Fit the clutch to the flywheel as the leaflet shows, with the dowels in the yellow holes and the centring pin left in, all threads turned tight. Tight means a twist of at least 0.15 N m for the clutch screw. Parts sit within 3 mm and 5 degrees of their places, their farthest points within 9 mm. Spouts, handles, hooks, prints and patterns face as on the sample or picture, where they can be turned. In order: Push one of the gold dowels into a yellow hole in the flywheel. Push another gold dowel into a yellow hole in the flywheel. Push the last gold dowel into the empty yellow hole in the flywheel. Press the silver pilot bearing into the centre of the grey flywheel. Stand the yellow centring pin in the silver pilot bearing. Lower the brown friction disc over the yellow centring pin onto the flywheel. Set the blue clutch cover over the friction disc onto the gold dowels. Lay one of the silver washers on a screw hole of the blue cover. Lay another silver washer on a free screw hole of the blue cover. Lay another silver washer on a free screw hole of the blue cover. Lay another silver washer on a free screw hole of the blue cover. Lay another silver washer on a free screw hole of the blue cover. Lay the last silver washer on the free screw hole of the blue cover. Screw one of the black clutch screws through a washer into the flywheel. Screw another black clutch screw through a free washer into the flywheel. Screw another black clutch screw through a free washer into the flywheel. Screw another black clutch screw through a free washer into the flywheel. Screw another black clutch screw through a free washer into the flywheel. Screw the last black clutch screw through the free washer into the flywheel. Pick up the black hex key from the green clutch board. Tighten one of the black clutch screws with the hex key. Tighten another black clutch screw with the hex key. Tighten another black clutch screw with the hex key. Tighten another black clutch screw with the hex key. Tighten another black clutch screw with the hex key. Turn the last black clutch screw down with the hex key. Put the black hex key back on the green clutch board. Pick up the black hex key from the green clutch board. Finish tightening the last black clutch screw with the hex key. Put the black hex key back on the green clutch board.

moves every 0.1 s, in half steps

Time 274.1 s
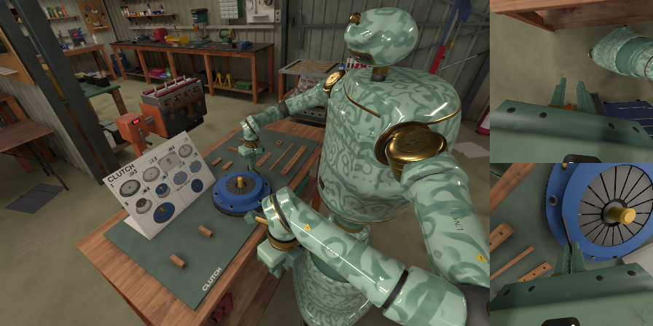C536 R498659466498600499417497444005e542613524 L512633328499600501578500562021e567581280

R532472473502482499500
R544478463502474499500
R552484459502468499500
R555488456502466499500e488506479
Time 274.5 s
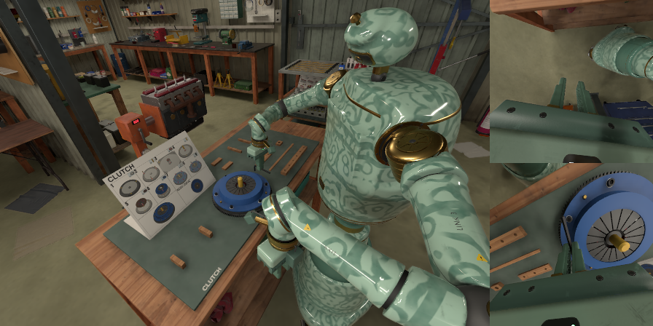C536 R508655457499600500431499428005e539612522 L512633328499600501578500562021e567581280

R555490456502468499500e485508476
R555494456500468497500e484506474
R549498459500470497500e484508472
R541506468502476499500
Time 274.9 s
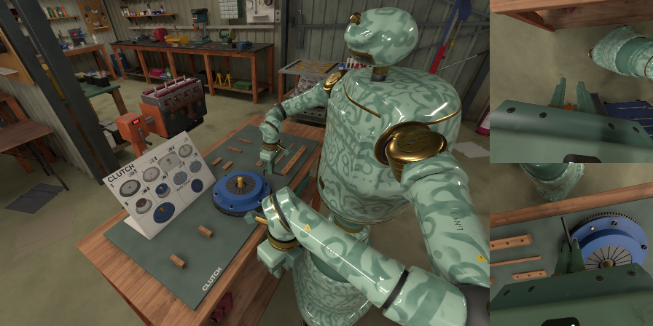C536 R519654448500600500450500414005e535613517 L512633328499600501578500562021e567581280

R530516477502482499500
R515524487
R507528496500498500500
R503518500
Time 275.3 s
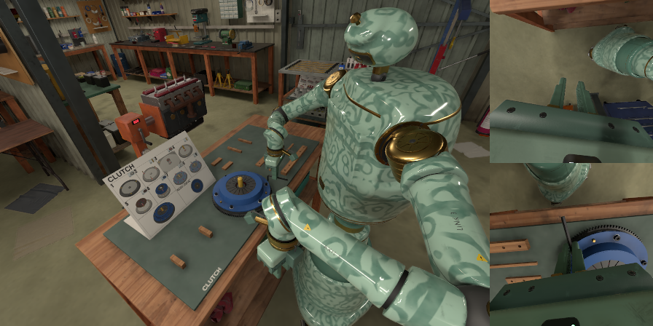C536 R522659446500600501455501411005e536617514 L512633328499600501578500562021e567581280

hold
R500500500
hold
R500500500
R494506502496498501500
R490512506493498501500
